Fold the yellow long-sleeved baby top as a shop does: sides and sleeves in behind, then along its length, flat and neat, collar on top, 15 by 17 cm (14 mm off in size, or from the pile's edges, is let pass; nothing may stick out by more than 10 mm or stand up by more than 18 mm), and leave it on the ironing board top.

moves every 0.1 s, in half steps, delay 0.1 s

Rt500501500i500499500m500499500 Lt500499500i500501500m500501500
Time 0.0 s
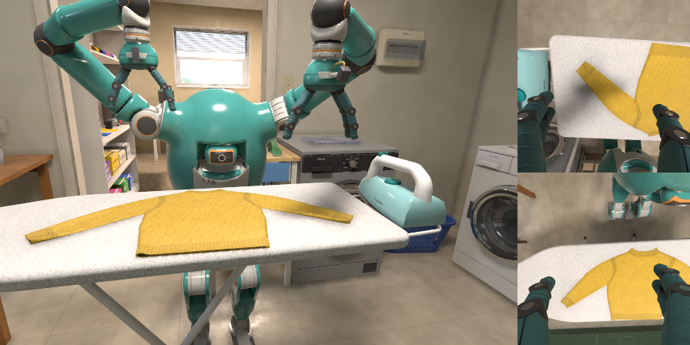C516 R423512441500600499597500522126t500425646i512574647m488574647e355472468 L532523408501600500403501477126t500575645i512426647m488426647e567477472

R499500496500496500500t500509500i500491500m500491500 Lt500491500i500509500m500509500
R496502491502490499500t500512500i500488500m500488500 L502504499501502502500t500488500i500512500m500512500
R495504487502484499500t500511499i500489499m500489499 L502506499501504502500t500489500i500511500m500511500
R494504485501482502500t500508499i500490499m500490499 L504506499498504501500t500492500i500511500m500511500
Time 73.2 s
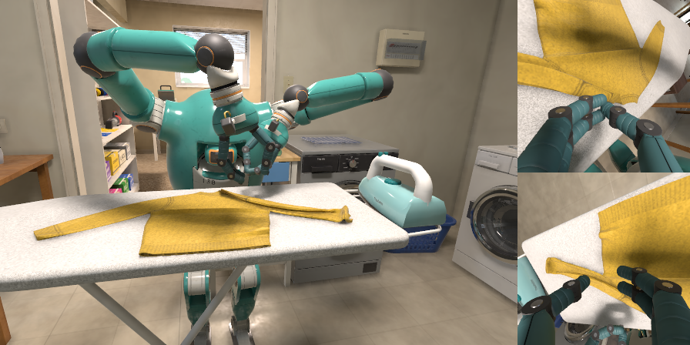C516 R492542395530595507405530504035t500473645i512525647m488526646e408485421 L492553437448579468415456529000t500504645i512496647m488496647e589496488

R434502500496490506500
R432500502498490505500
R433500504498492505500
R431500505498492505500
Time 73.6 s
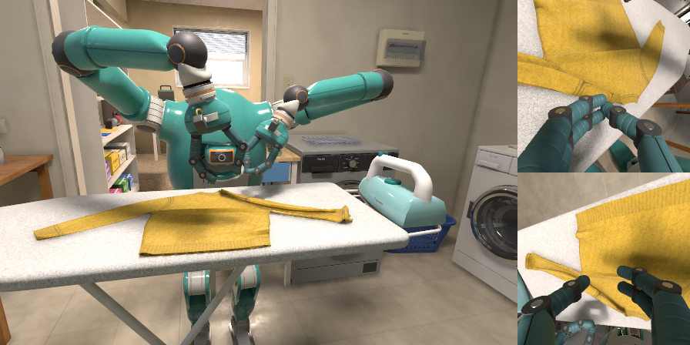C516 R478542395526596506404527496035t500473645i512525647m488526646e396484422 L492553437448579468415456529000t500504645i512496647m488496647e589496488

R430500508498492505500e444496517
R431502510497490503500e443496520
R432502511497490503500
R432500511498492505500
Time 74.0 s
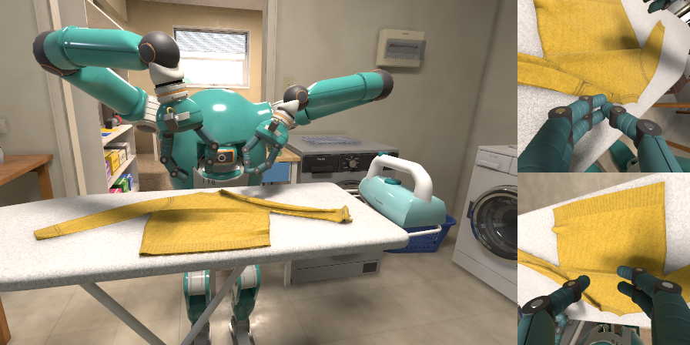C516 R462542397523597505403524489035t500473645i512525647m488526646e384484426 L492553437448579468415456529000t500504645i512496647m488496647e589496488

R430502512498492505500
R430504514497492503500
R429504515497494503500
R429506515498494505500
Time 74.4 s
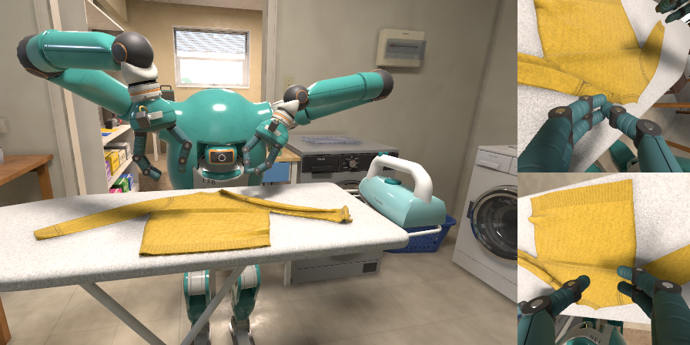C516 R449543399521598504404521484035t500473645i512525647m488526646e371485430 L492553437448579468415456529000t500504645i512496647m488496647e589496488

R429506515500492504500e448508533
R429506517500494504500
R446504515499496503500
R472502506
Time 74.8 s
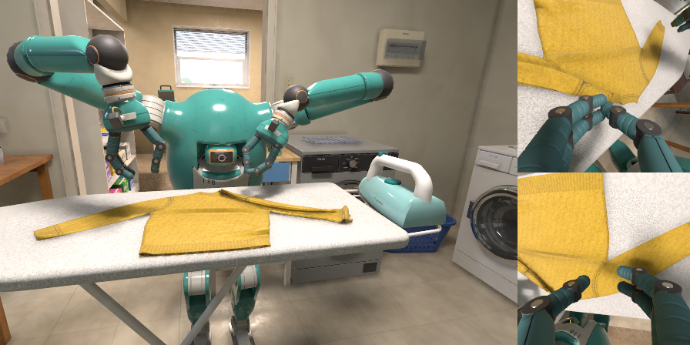C516 R432544403517598504404518479035t500473645i512525647m488526646e359488437 L492553437448579468415456529000t500504645i512496647m488496647e589496488

hold
hold
hold
hold
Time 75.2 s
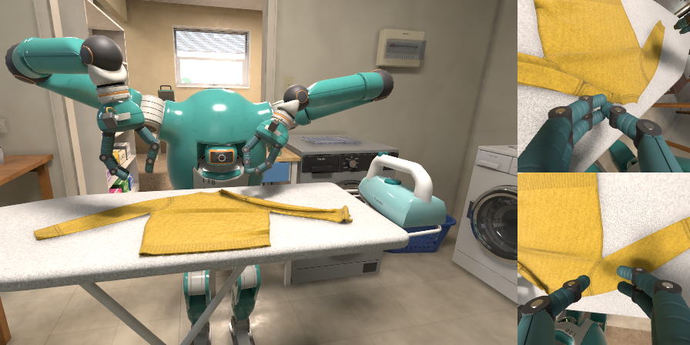C516 R430544403517598504404518478035t500473645i512525647m488526646e356489439 L492553437448579468415456529000t500504645i512496647m488496647e589496488

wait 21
L500500496500502496500
L499500492503504490500t500507501i500493501m500494501
L498498490505504490500t500527504i500473503m500480503
L498498488504504488500t500546501i500457501m500457501
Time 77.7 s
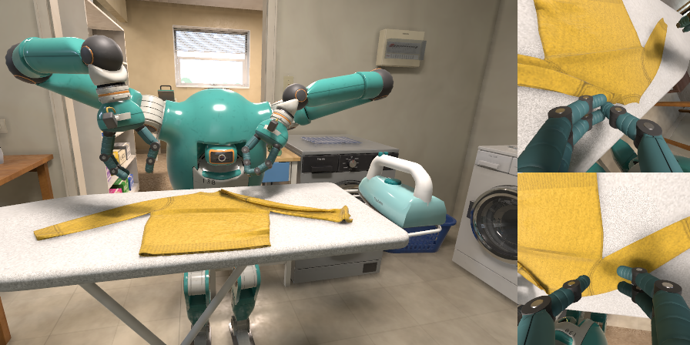C516 R430544403517598504404517478035t500473645i512525647m488526646e356489439 L492553436450581469414458530000t500505645i512495647m488495647e588495486

L498500488503506486500i500458499m500456499
L499500485505506485500t500527497i500472497
L499500485505506485500m500484497
L496498484505508485500
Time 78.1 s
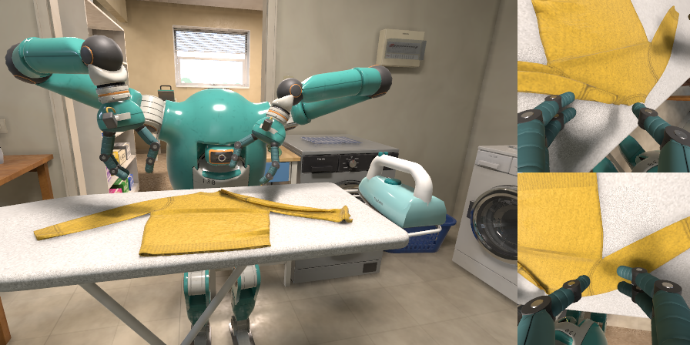C516 R430544403517598504404517478035t500473645i512525647m488526646e356489439 L492553434456586473412465532076t500547647i512453649m488454649e584493480

L496498484507508484500
L498498484506508483500m500499500
L497500482506508483500
L497500482506508483500
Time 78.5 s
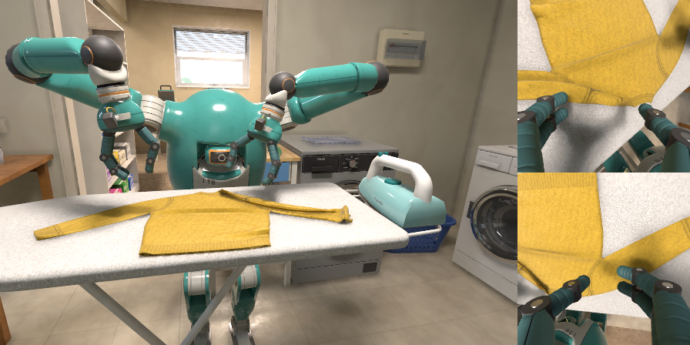C516 R430544403517598504404517478035t500473645i512525647m488526646e356489439 L492553431465591480410473535094t500556646i512445647m488444646e579491474

L497500482506508483500
L497500480506508483500e463484471
L498504477508508482500
L497508475508510482500
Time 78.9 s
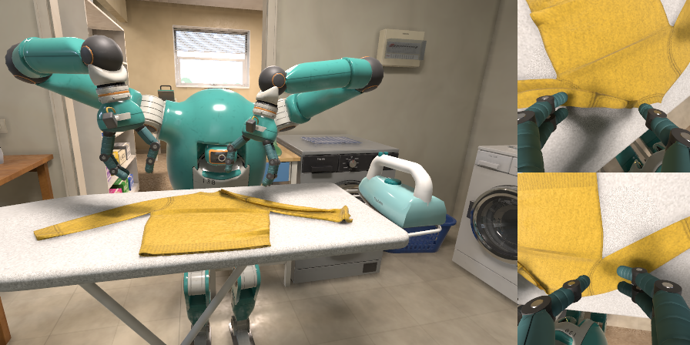C516 R430544403517598504404517478035t500473645i512525647m488526646e356489439 L491553426477597487410484540095t500556646i512445647m488444647e571489467

L497514475510510481500
L497516475510510481500
L495518476508508482500
L496518478507508484500
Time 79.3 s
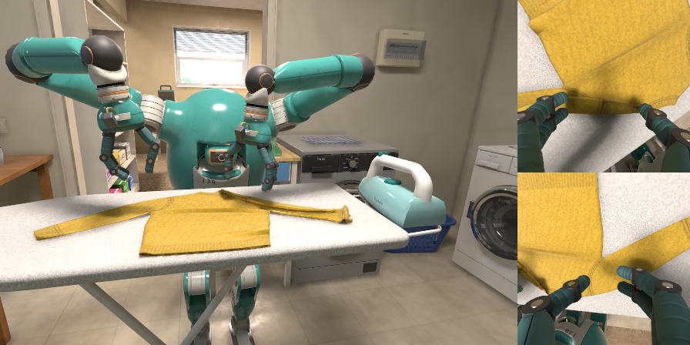C516 R430544403517598504404517478035t500473645i512525647m488526646e356489439 L491556421490599495411494546095t500556646i512445647m488444647e562488459

L498518484504506488500
L500518489503504492500
L500518496
L499516498
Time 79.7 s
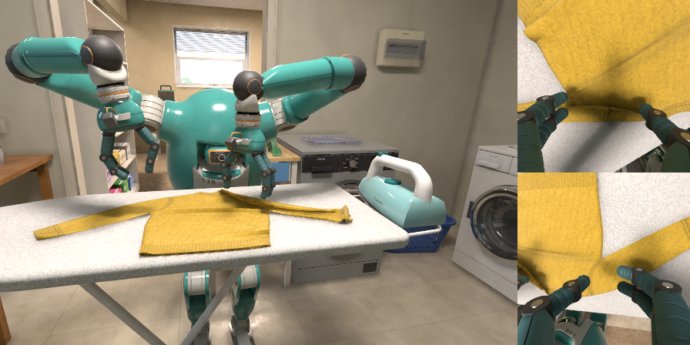C516 R430544403517598504404517478035t500473645i512525647m488526646e356489439 L491559418500600500413500550095t500556646i512445647m488444647e556490454

L500516500
L500516500
L500516500
L500516500
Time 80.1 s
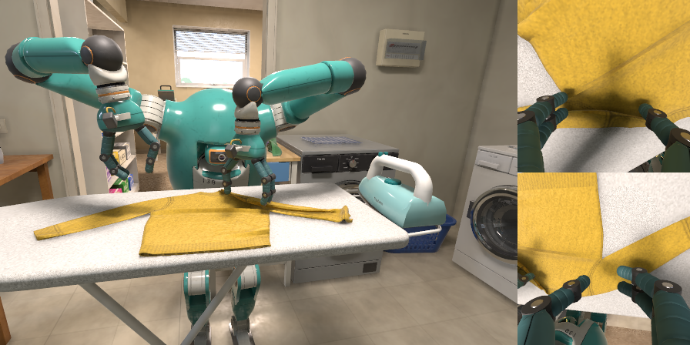C516 R430544403517598504404518478035t500473645i512525647m488526646e356489439 L491563417500600500413500550095t500556646i512445647m488444647e556492453

L500514500
L500514500
L500512500
L500510500
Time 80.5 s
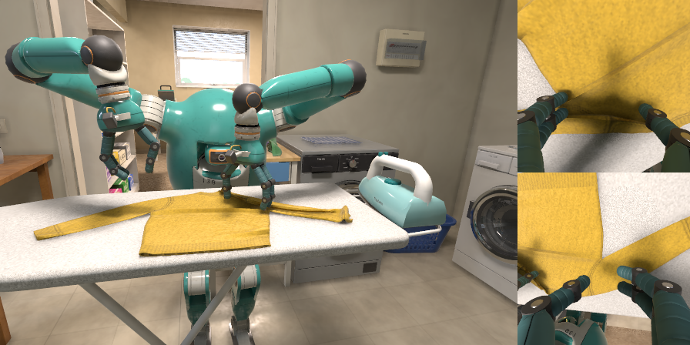C516 R430544403517598504404518478035t500473645i512525647m488526646e356489439 L491566417500600500413500550095t500556646i512445647m488444647e556493453

L500506500
hold
hold
hold
L501500504e499494503
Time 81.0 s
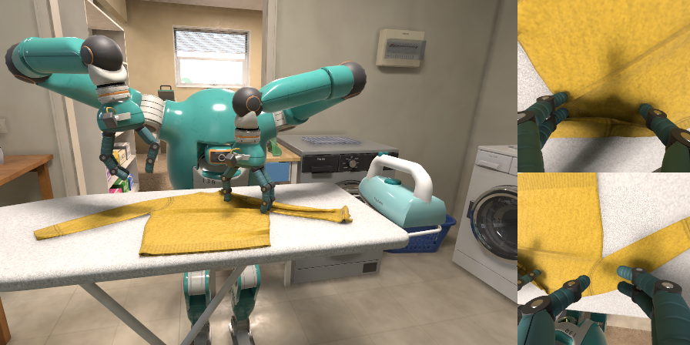C516 R430544403517598504404518478035t500473645i512525647m488526646e356489439 L491568417500600500413500550095t500556646i512445647m488444647e556494452

L503500507e500490504
L504498509e504494505
L506498510
L507502512
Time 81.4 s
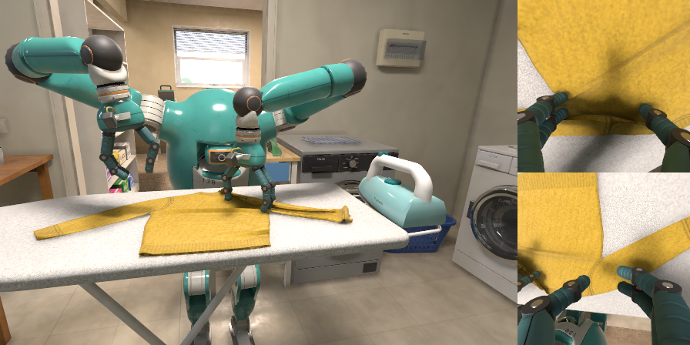C516 R430544403517598504404518478035t500473645i512525647m488526646e356489439 L491567419500600500413500550095t500556646i512445647m488444647e556493453

L505502513
L506500515
L506500517
L506500517
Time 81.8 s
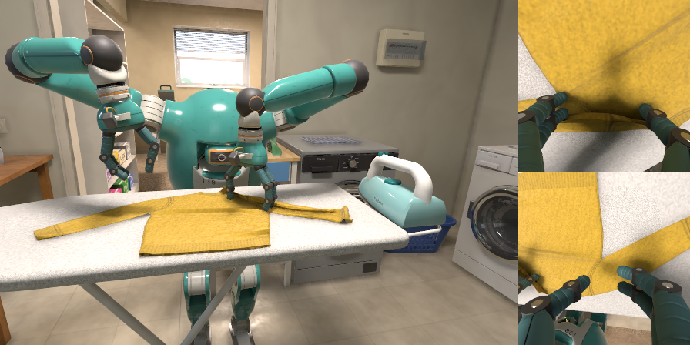C516 R430544403517598504404518478035t500473645i512525647m488526646e356489439 L493568422500600500413500550095t500556646i512445647m488444647e558492455

L506500517
L508498516
L508500516
L507500519
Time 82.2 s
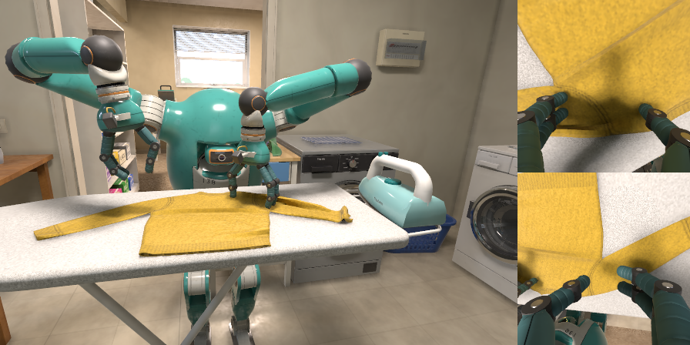C516 R430544403517598504404518478035t500473645i512525647m488526646e356489439 L494568425500600500413500550095t500556646i512445647m488444647e561492456

L507500519
L506500517
L506500517
L506500517
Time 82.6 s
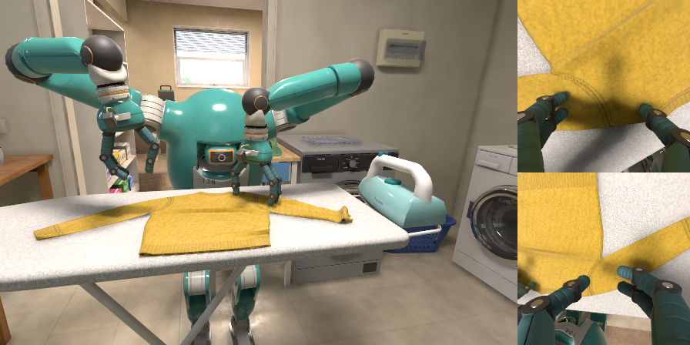C516 R430544403517598504404518478035t500473645i512525647m488526646e356489439 L496568429500600500413500550095t500556646i512445647m488444647e563491458

L509500518501500497500
L508500516
L506500517
L506500515
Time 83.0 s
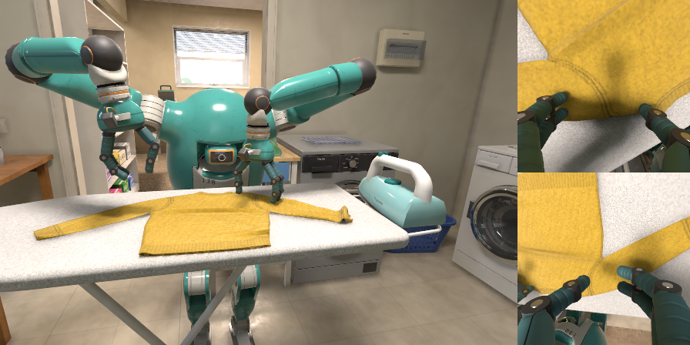C516 R430544403517598504404518478035t500473645i512525647m488526646e356489439 L497568433501600500413500550095t500556646i512445647m488444647e565491460

L505500513
L505500513
L505500513
L504500511
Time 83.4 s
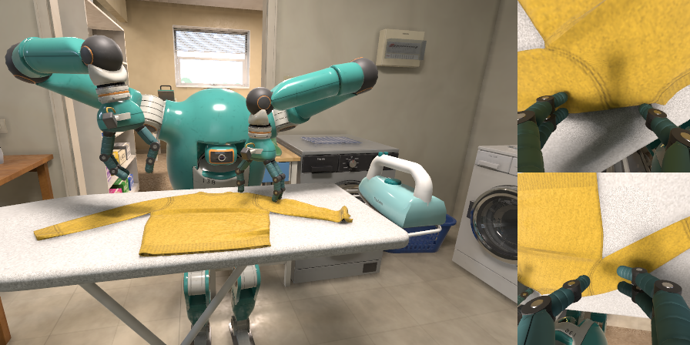C516 R430544403517598504404518478035t500473645i512525647m488526646e356489439 L499568436501600500413500550095t500556646i512445647m488444647e566491461

L503500507e503490507
Le502492506
L501500502
hold
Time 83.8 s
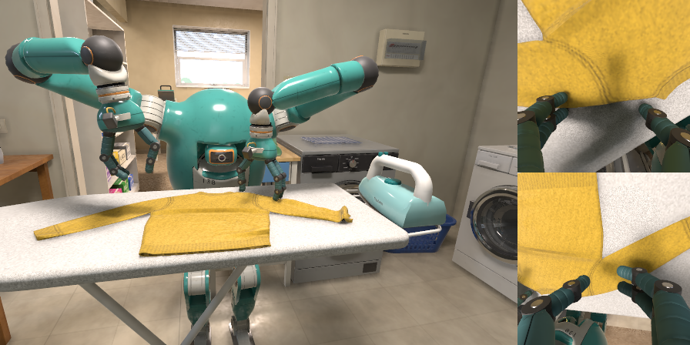C516 R430544403517598504404517478035t500473645i512525647m488526646e356489439 L499568438501600500413500550095t500556646i512445647m488444647e567490462

hold
R505506509501500502500t500491500i500509500m500508500 L499496498500496500500t500492500i500508500m500508500
R511510517500502504500t500490500i500510500m500510500 L497494497500492500500t500488500i500511500m500512500
R517512521498502505500 L496492495500488500500i500511500m500512500
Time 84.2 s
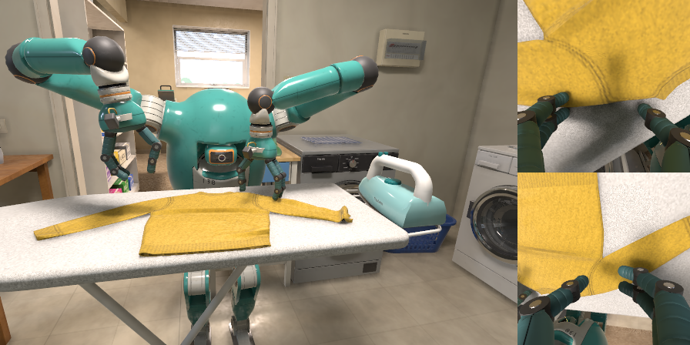C516 R431545404516599504404517478043t500469645i512529647m488529646e357489439 L499567437501600500412500548086t500552646i512449647m488448647e567489462

R518514523498502505500 L495492493500486500500t500494500i500512500m500512500
R518516525500504506500 L493490492500486500500t500497500i500510500m500505500
R519518527500504506500 L493490492500484500500t500496500i500505500m500505500
R521518526500504506500 L493492492500484500500t500494500i500504500m500505500
